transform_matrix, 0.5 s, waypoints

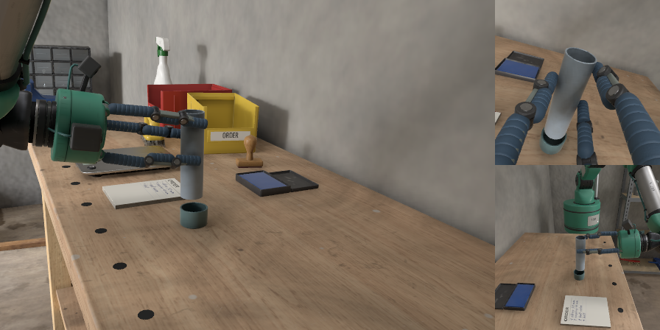R 619 -575 1028, -76 -63 -15, -42 30 86, 51. Camera 350 69 1201, 25 -92 -29, -96 -28 5
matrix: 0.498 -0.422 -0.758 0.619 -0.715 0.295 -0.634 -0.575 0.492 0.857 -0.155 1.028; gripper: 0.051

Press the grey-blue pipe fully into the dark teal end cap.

matrix: 0.497 -0.423 -0.758 0.616 -0.715 0.296 -0.634 -0.575 0.492 0.857 -0.155 1.012; gripper: 0.042
